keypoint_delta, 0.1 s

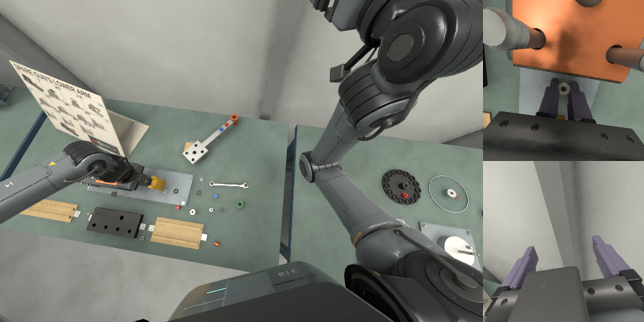R 154 150 369, -21 14 97, 98 0 21, 94. L -421 683 134, -11 99 2, 16 0 99, 19. Base. Camera 719, 0 95 31, 100 0 0

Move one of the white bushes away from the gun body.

L504488509497500481503500519 B500500500
